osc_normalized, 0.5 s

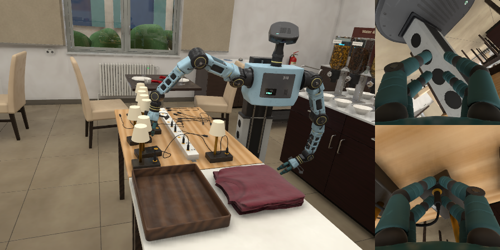R 101 -722 854, 6 -17 -98, 98 -16 9, 4, tips 18 -10 131, 19 10 131, -19 11 131, -19 -11 131. L -27 224 507, -10 -77 -63, 66 -52 53, 17, tips 19 17 131, 19 -17 131, -19 -16 131, -19 17 131. Base. Camera 1550 -752 1465, -92 16 -36, 14 99 7

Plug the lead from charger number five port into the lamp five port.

[0.002, 0.000, 0.010, 0.000, 0.000, 0.000, 0.94, 0.000, 0.000, 0.000, 0.000, 0.000, 0.000, 0.000, 0.000, -0.007, 0.000, 0.007, -0.007, 0.000, 0.000, 0.000, 0.000, 0.000, 0.000, 0.68, 0.000, 0.000, 0.000, 0.000, 0.000, 0.000, 0.000, 0.000, 0.000, 0.000, 0.000, 0.000, 0.000, 0.000, 0.000]
